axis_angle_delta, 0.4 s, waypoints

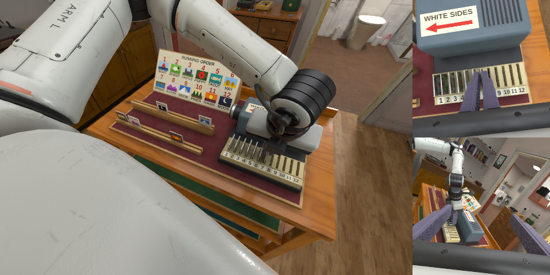R 379 -229 356, 37 92 -7, 86 -32 41, 128. L 462 90 93, 40 9 -91, 23 -97 0, 7. Base. Head 39 49. Camera 131 49 465, 51 41 -75, 63 -78 0

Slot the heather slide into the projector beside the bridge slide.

right position: 0.0 0.0 0.0; rotation: 0.11 -0.31 -0.94 0.2
left position: -0.7 2.0 3.1; rotation: 0.05 -0.07 1.00 7.7; gripper: 1.8
base: 0.0 0.0 0.0
head: -0.1 0.0
